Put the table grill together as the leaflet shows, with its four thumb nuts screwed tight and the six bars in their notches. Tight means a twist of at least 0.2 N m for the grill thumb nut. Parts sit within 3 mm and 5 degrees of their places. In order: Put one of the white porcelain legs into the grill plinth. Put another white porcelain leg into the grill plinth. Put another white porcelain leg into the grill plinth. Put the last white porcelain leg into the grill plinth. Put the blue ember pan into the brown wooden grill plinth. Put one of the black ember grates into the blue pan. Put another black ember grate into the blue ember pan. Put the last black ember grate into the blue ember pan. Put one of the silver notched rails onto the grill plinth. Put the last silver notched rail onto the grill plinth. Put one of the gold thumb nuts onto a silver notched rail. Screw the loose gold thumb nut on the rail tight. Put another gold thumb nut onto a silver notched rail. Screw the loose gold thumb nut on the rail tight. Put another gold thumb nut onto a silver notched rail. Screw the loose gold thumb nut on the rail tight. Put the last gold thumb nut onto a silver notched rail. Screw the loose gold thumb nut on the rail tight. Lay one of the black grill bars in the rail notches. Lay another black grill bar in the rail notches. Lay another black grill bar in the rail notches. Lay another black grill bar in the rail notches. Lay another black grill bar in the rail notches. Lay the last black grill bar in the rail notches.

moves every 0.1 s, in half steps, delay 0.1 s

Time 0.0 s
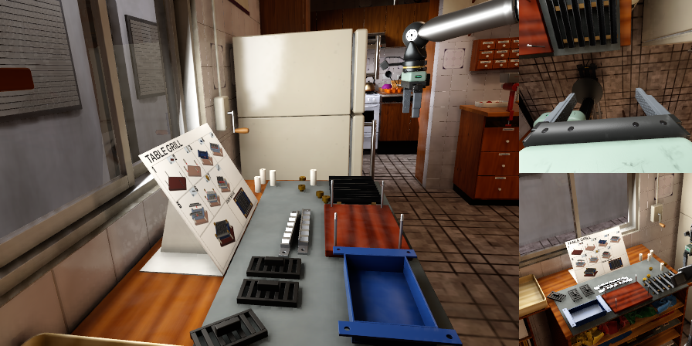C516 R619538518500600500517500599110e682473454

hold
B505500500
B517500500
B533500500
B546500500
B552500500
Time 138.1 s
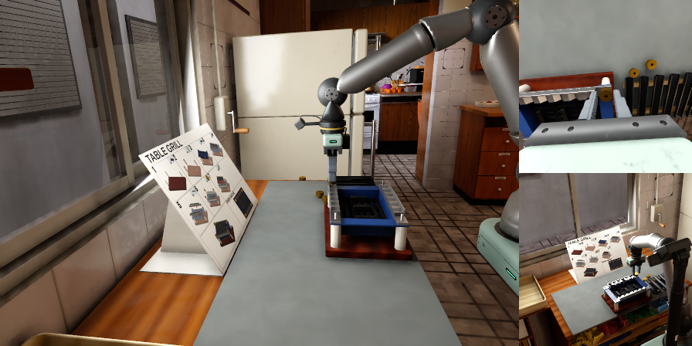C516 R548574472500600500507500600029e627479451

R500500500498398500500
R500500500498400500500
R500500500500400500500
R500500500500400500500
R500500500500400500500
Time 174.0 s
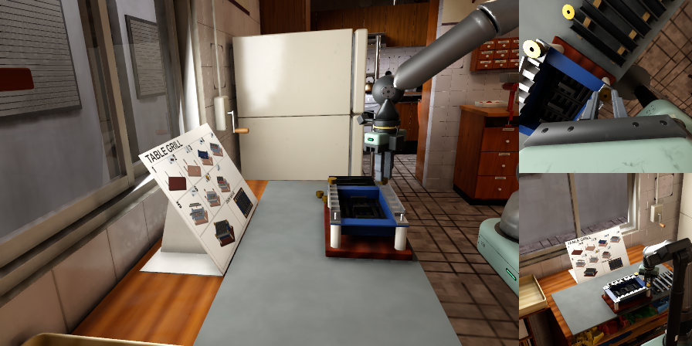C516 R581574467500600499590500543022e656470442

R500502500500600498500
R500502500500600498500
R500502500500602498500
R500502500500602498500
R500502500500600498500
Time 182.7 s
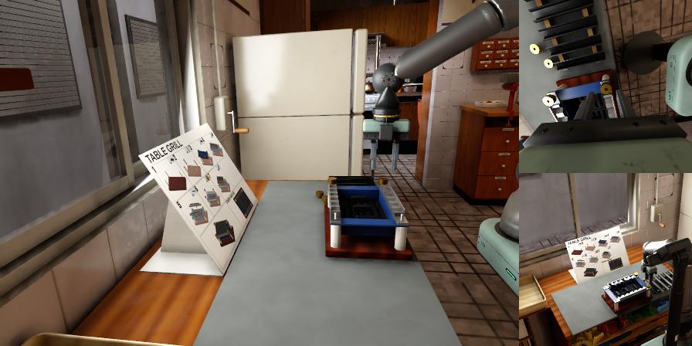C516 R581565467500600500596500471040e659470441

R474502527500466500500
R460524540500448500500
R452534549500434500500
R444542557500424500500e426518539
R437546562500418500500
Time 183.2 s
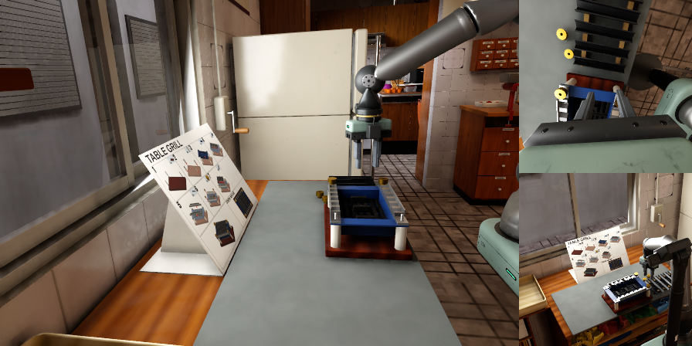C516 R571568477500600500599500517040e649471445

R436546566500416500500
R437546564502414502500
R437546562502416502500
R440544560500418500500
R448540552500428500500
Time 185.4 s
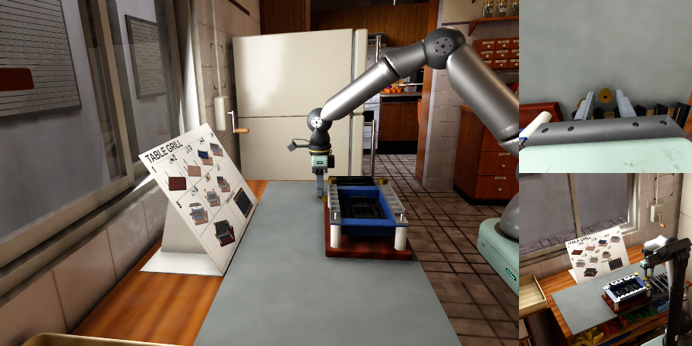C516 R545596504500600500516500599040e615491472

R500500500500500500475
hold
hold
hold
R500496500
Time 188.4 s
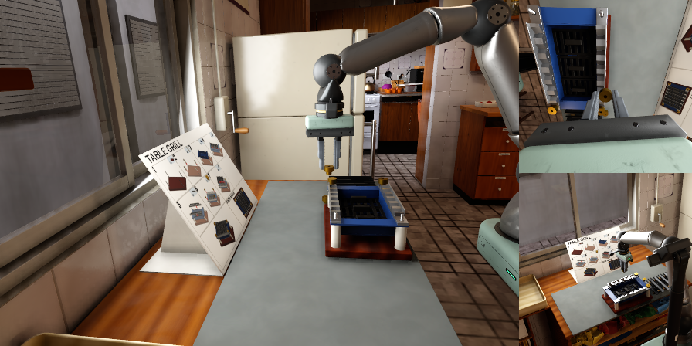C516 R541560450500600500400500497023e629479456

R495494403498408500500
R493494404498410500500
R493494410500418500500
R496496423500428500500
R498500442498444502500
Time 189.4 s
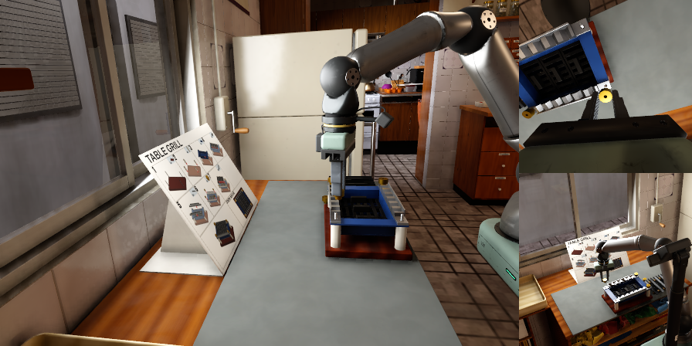C516 R539563416500600500458500409023e619483453

hold
hold
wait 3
R498514502
R495528503
R495530503
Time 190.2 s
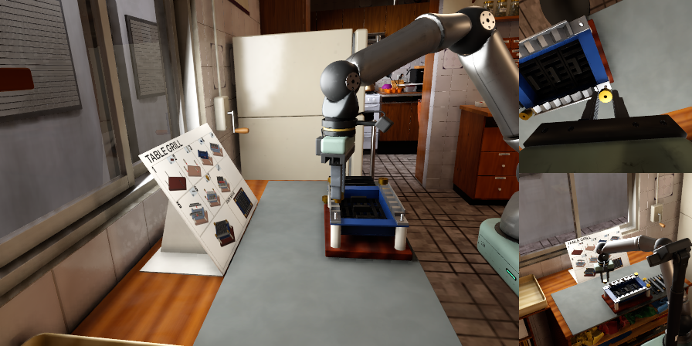C516 R539566417500600500458500409023e619483453

R496526501
R498522500
R500518500
R500514500
R500514500
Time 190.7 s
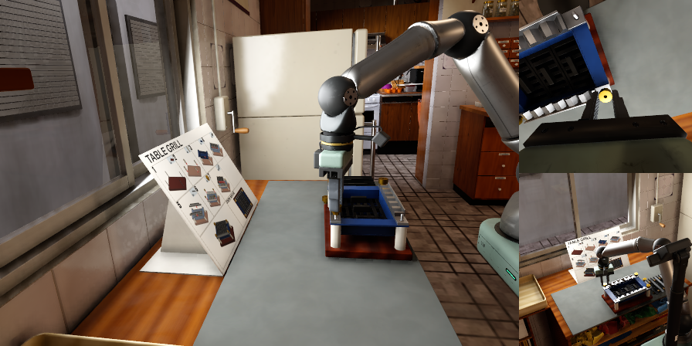C516 R538572417500600500458500409023e616485453

hold
R500502500
R500500500
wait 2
R500500500500504500500
R500500500500514500500
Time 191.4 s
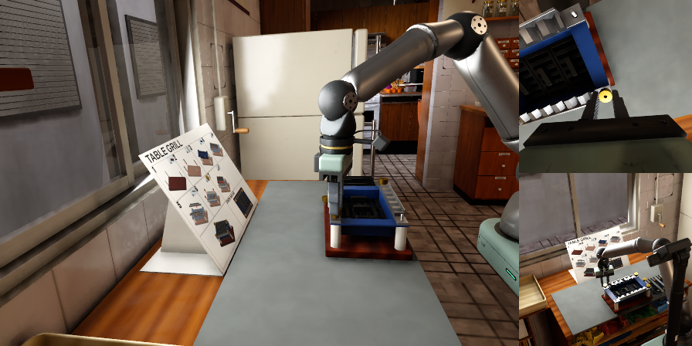C516 R538574417500600500458500409023e616486454

R500500500500548500500
R500500500500582500500
R500500500500596500500
R500500500500600500500
R500500500500600500500
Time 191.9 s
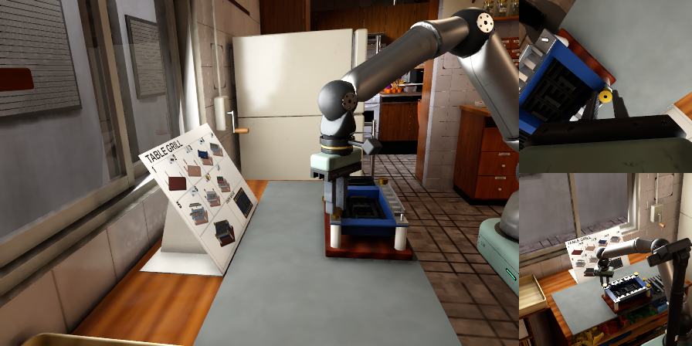C516 R538574417500600500417500444023e617484449

R500500500500600500500
R500500500500600500500
R500500500500600500500
R500500500500600500500
R500500500500600500500
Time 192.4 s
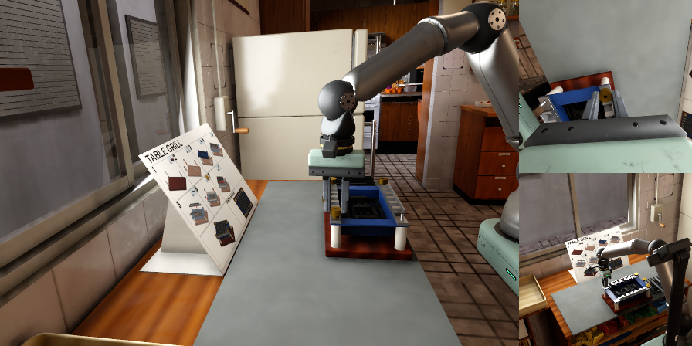C516 R538574417500600500407500537023e619483443

R500500500500600500500
R500500500500600500500
R500500500500600500500
R500500500500600500500
R500500500500600500500
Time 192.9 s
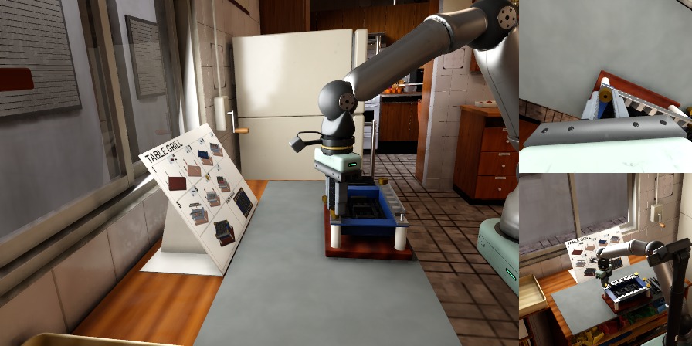C516 R538574417500600500477500597023e620482438

R500500500500600500500
R500500500500600500500
R500500500500600500500
R500500500500600500500
R500500500500600500500e500500490
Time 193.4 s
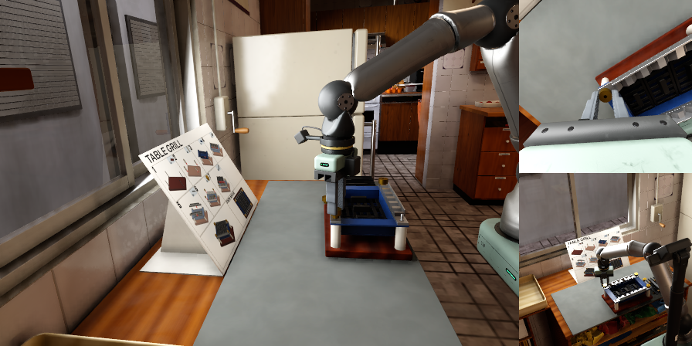C516 R538574417500600500567500574023e621481433

R500500500500600500500
R500500500500600500500
R500500500500600500500
R500500500500600500500
R500500500500600500500
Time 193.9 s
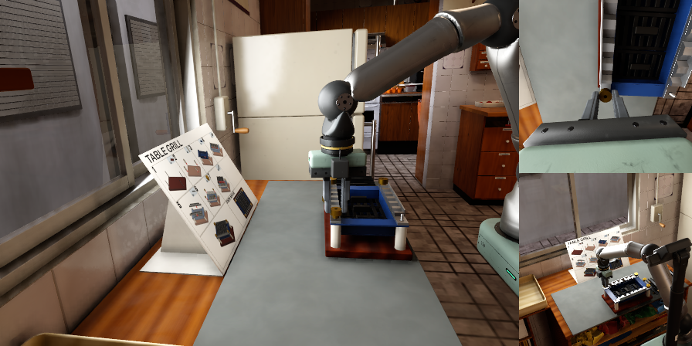C516 R538574417500600500599500486023e621481429

R500498500500594500500
R500498500500558500500
hold
R500498500500502500500
hold
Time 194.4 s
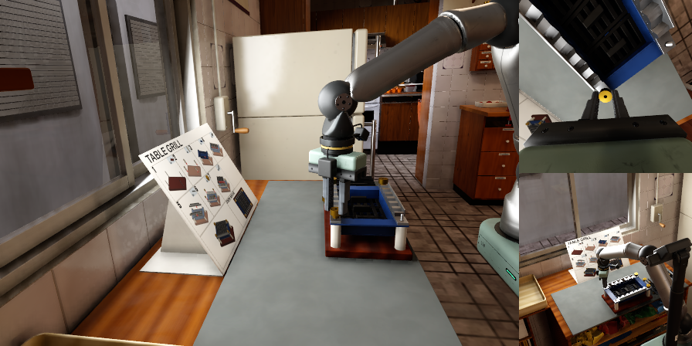C516 R538574417500600500571500430023e622482425

R500498500500500500514
R500498500500496500505
R500498500500486500500
R500500500500452500500
R500500500500418500500
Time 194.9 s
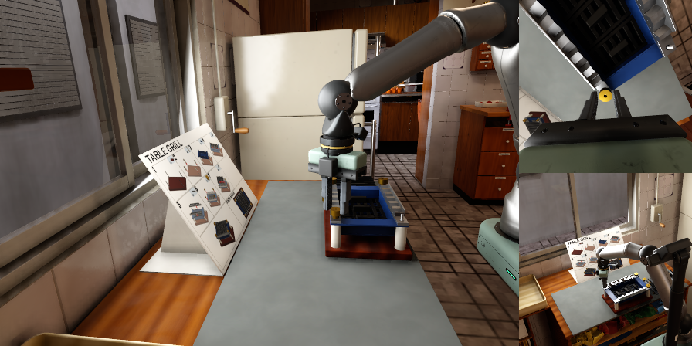C516 R538573417500600500578500437028e622481426

R500500500500402500500
R500500500500400500500
R500500500500400500500
R500500500500398500500
R500500500500398500500
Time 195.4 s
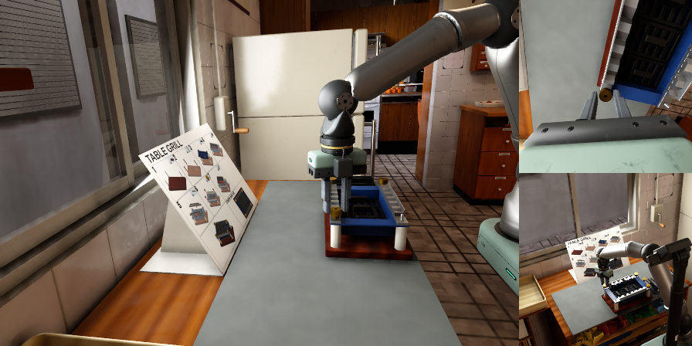C516 R538573417500600500597500525028e621481430

R500500500500400498500
R500500500500400498500
R500500500500400500500
R502500502500398500500
R500500500500398500500
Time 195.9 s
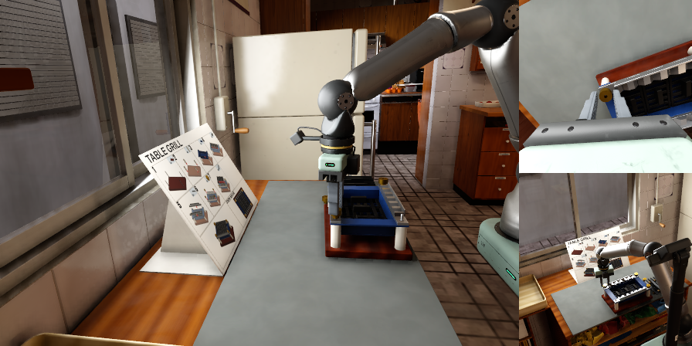C516 R538573417500600500533500594028e620481435

R500500500500400500500
R500500500500400500500
R500500500500400500500
R500500500500400498500
R500500500500398498500
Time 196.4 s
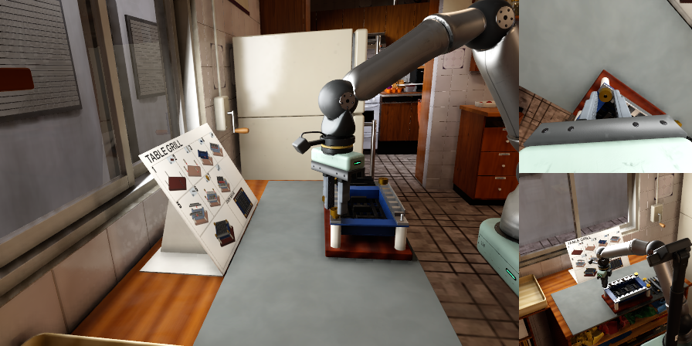C516 R538573417500600500441500580028e620482439

R500500500500398500500
R500500500500400500500e496504528
R500500500500400500500
R500500500498400500500
R500500498500400500500
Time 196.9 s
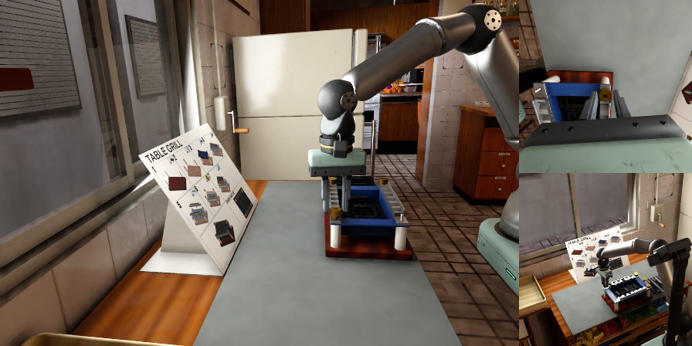C516 R538573417500600500400500496028e618483446

R500500500500398500500
R500502500500400500500
R500502502500400500500
R500500500500406500500
R500498500500442500500
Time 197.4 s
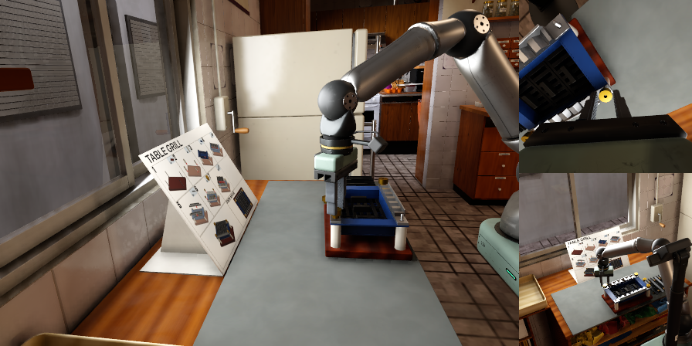C516 R538573417500600500447500415028e616485452

R500500500
R500500500498498500500
hold
hold
hold
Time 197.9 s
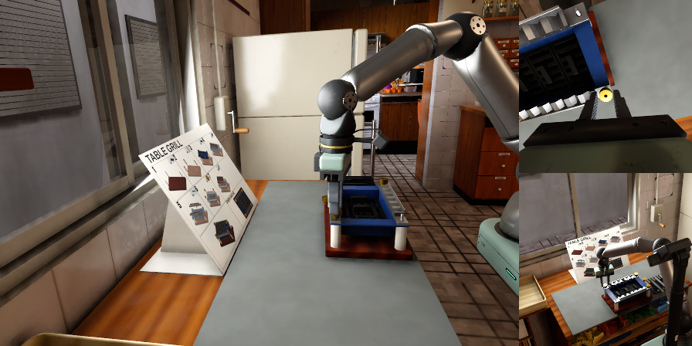C516 R538573417500600500462500407028e615486454

hold
R500500500500504500486
R500500500500514500500
R500502500502552500500
R500502500502588500500
R500502500500604500500
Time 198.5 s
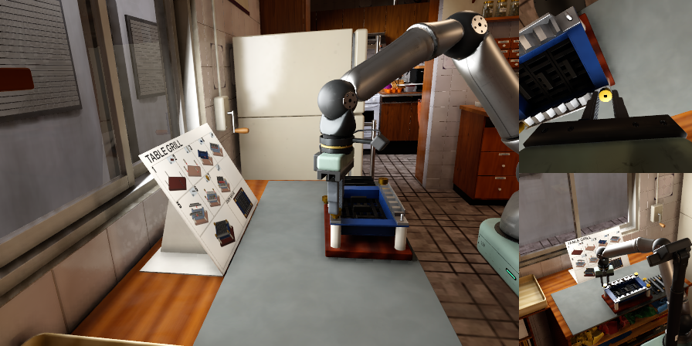C516 R538573417500600500445500416023e616485453

R500502500500608500500
R500502500500608500500
R500502500500606500500
R500502500500606500500
R500502500500608500500
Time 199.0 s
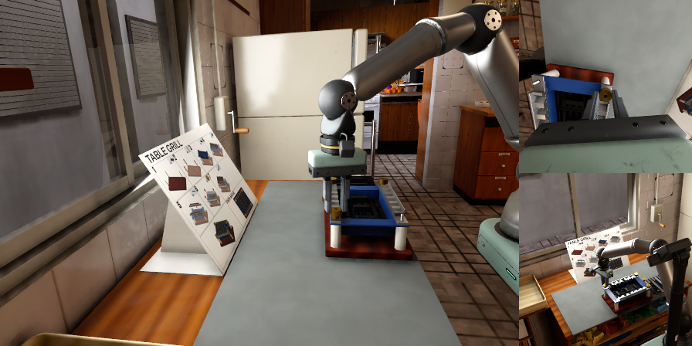C516 R538573417500600500400500503023e618483445

R500502500500608500500
R500500500500606500500
R500502500500606500490
R500502500500608500500
R500502500500608500500
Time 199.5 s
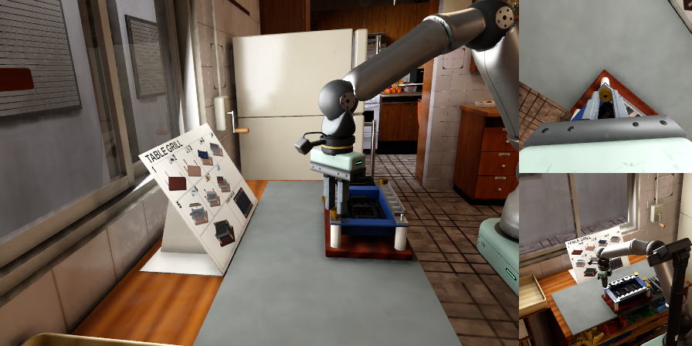C516 R538573417500600500451500587022e620482439

R500502500500606500500
R500502500500606500500
R500502500500608500500
R500502500500608500500
R500502500500606500500
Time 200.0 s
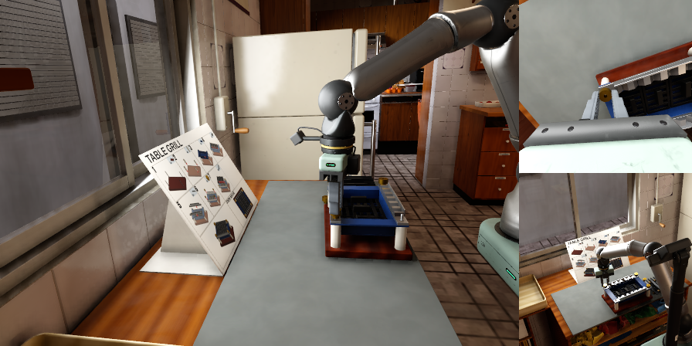C516 R538573417500600500550500586022e621481434

R500502500500606500500
R500502500500608500500
R500502500500608500500
R500502500500606500500
R500502500500606500500
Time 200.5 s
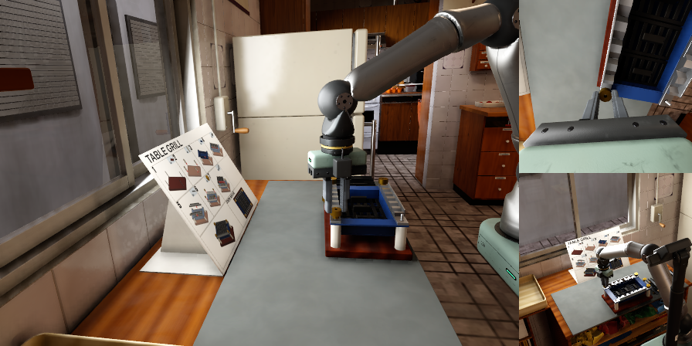C516 R538573417500600500600500500022e621481429

R500502500500606500500
R500502500500606500500e503502488
R500502500500600500500
R500502500500562500500
R500502500500520500500
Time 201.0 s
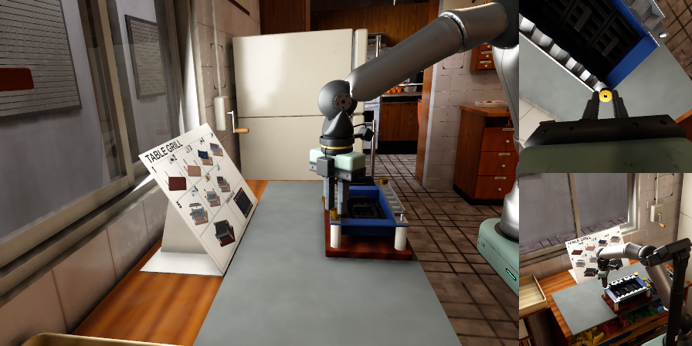C516 R538574417500600500554500416022e622482424

hold
hold
R500502500500496500515
R500502500500486500507
R500500500500452500500
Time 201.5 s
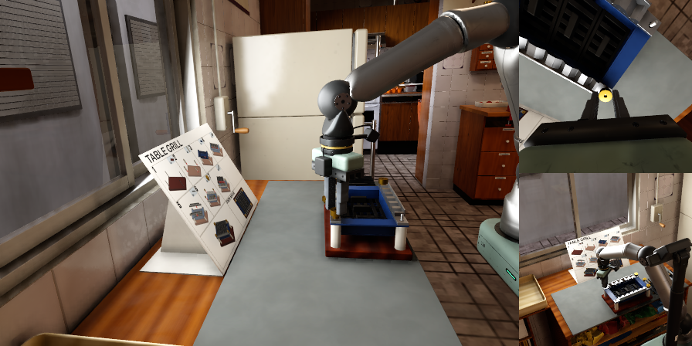C516 R538574417500600500547500412037e622482424

R500498500500416500500
R500500500500400500500
R500500500500398500500
R500500500500400500500
R500500500500400500500
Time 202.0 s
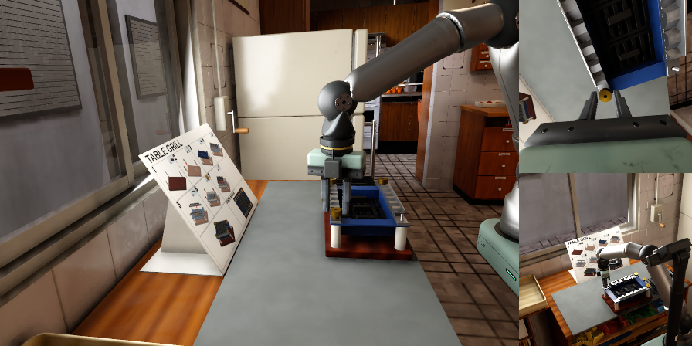C516 R538574417500600500594500467029e621482428

R500500500500400500500
R500500500500400500500
R500500500500400500500
R500500500500398500500
R500498500498398500500
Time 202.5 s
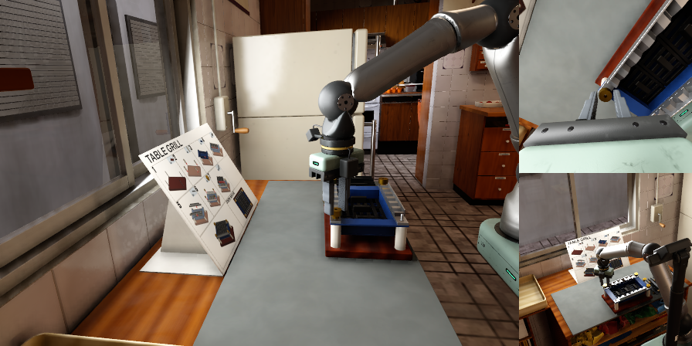C516 R538574417500600501581500559029e621481432

R500500500500398500500
R500500500500400500500
R500500500500400498500
R498500502500400500500
R500500500500400500500
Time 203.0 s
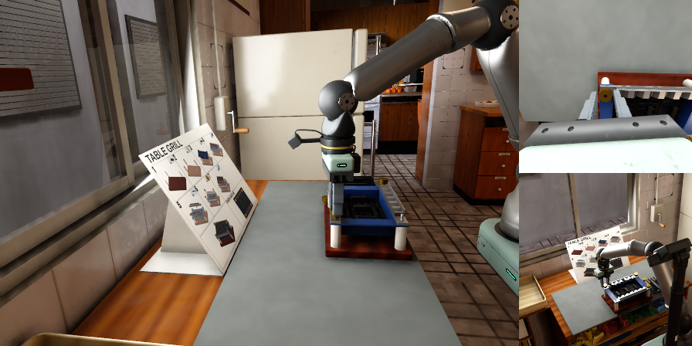C516 R538574417500600500496500600029e620482437

R502500500500398500500
R500502500500398500500
R500502500500400500500
R500500500500400500500e492504527
R500498500500400500500
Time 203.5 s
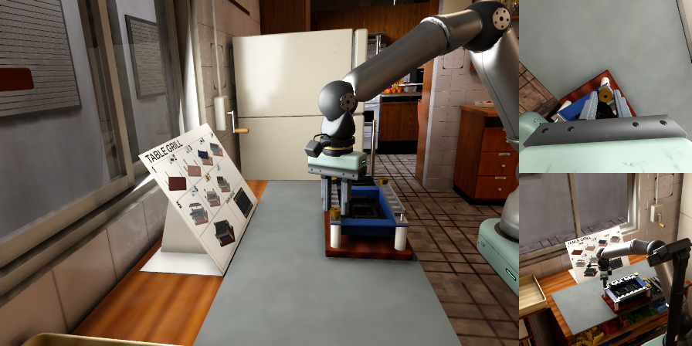C516 R538574417500600500415500553029e619482442

R500500500500400500500
R500502498500398500500
R500500500500398500500
R500498502500400500500
R500500500500400500500
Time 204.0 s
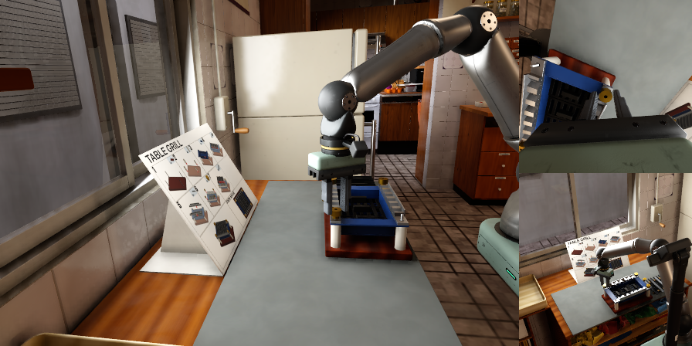C516 R538574417500600500409500459029e617484449

R500502500500400500500
R500500500500406500500
R500500500500442500500
hold
R500500498500498500500
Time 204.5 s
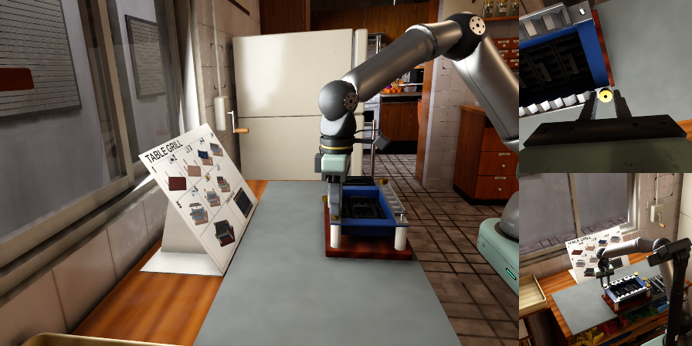C516 R538574417500600500469500405029e615486455

hold
hold
hold
R500500500500504500485
R500500500500514500500
R500500500500548500500
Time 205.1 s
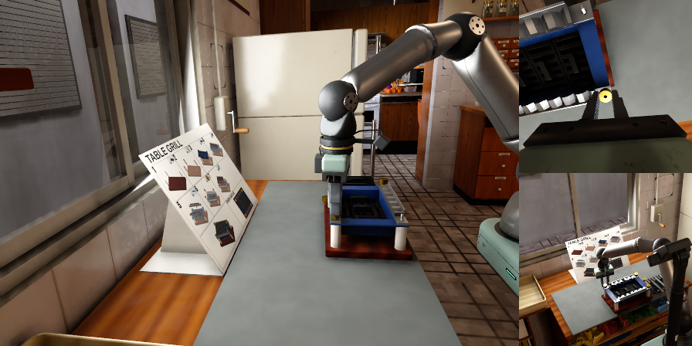C516 R538574417500600500467500405022e615486455

R500500500500584500500
R500500500500598500500
R500500500500600500500
R500500500500600500500
R500500500500600500500
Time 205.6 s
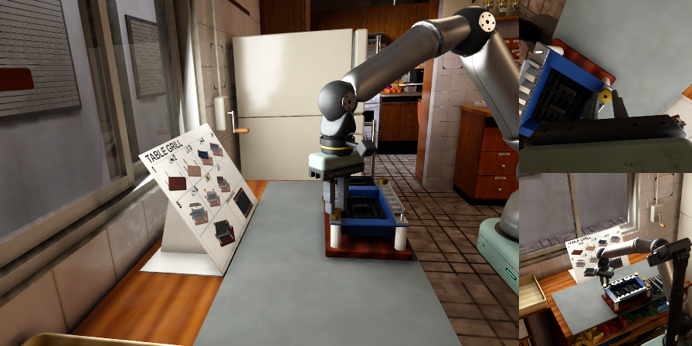C516 R538574417500600500409500459022e617484449

R500500500500602500500
R500500500500602500500
R500500500500600500500
R500500500500600500500
R500500500500600500500
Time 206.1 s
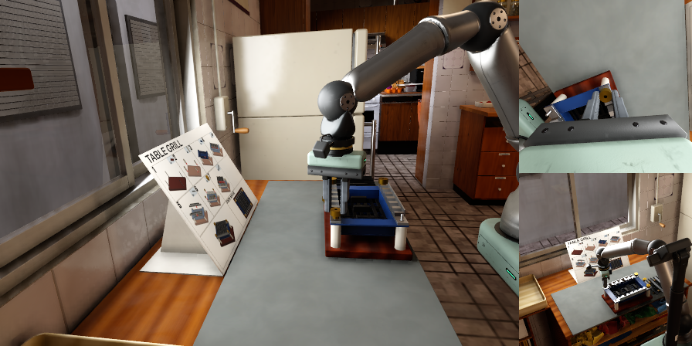C516 R538574417500600500415500553022e619482443

R500500500500600500500
R500500500500602500500
R500500500500600500500
R500500500500600500500
R500500500500600500500
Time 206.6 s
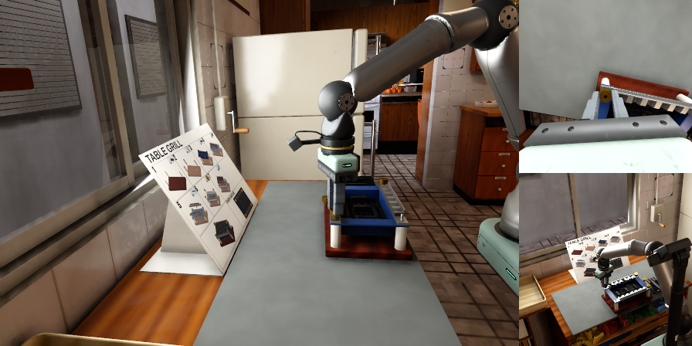C516 R538574417500600500496500600022e620482437

R500500500500600498500
R500500500500600500500
R500500500500602500500
R500500500500602500500
R500500500500600500500
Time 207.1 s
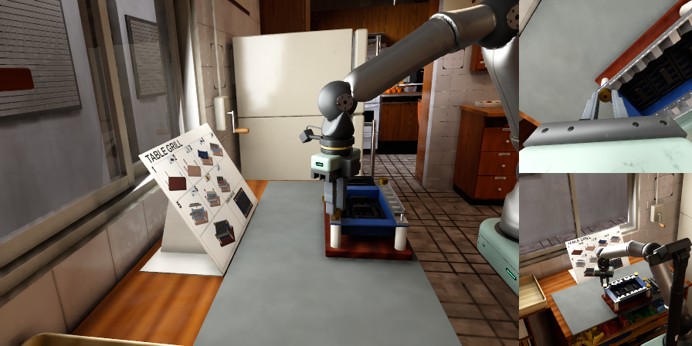C516 R538574417500600500580500559022e621481432

R500500500500600500500
R500502498500600500500
R500502498500600500500
R500502500500600500500
R500502500500600500500
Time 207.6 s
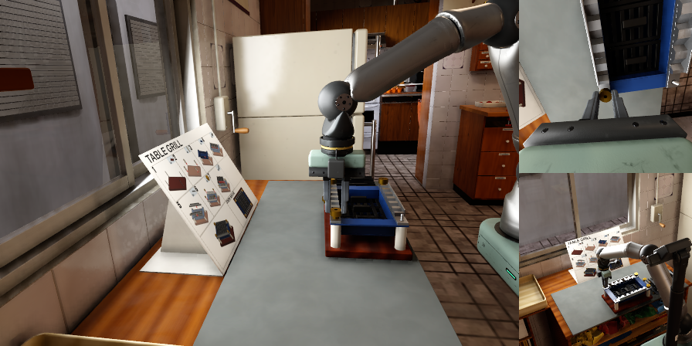C516 R538574417500600500595500467022e622481427

R500502500500602500500e500502490
R500502500500594500500
R500502500500556500500
R500502500500518500500
hold
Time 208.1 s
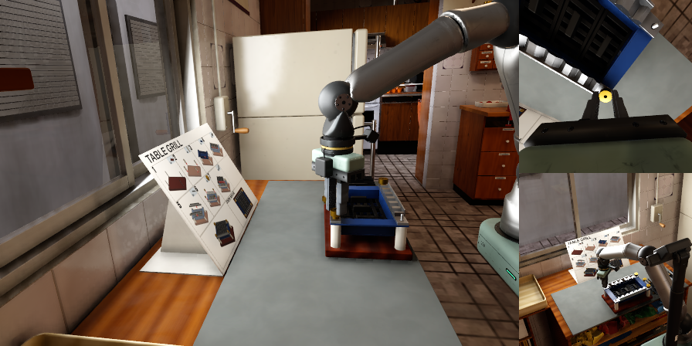C516 R538574417500600500548500412022e622482424

hold
R498500500500496500514
R498500500500486500507
R498500500500452500500
R500498500500416500500
R500498500500400500500
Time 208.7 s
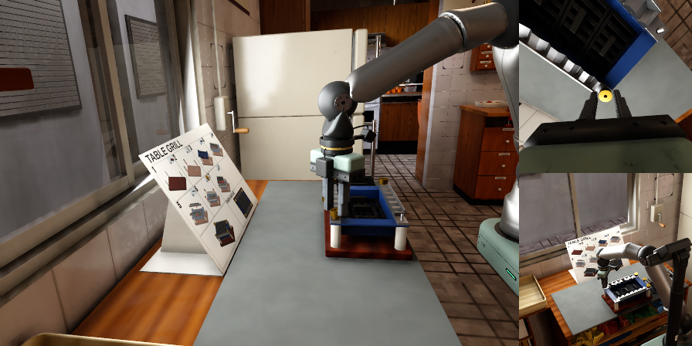C516 R538574417500600500562500422029e622482425

R500498500500400500500
R500500500500400500500
R500500500500400500500
R500500500500400500500
R500500500500398500500
